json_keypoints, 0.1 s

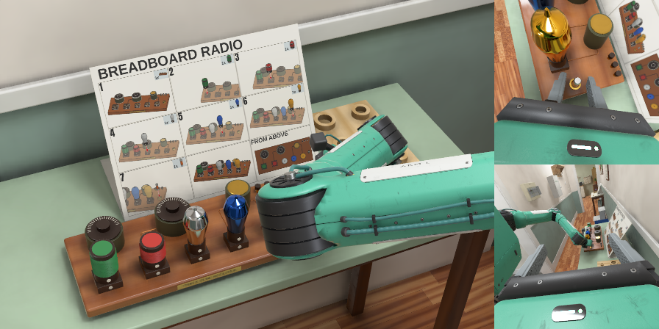R 480 -225 461, 9 99 -7, 99 -10 -9, 110. L 559 329 65, 41 52 -75, 78 -63 -1, 36. Camera -190 1024 1082, 59 -45 -67, -60 -80 1
{"right": {"points": [469.6, -344.6, 469.6, 415.9, -219.2, 467.1, 544.7, -231.6, 455.3]}, "left": {"points": [509.6, 267.1, 155.3, 580.4, 311.8, 65.0, 536.8, 346.9, 65.5]}}

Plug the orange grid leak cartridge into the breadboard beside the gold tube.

{"right": {"points": [469.7, -344.6, 469.5, 415.9, -219.1, 467.0, 544.8, -231.5, 455.3]}, "left": {"points": [508.7, 266.1, 159.2, 579.5, 310.8, 68.8, 535.9, 345.9, 69.4]}}
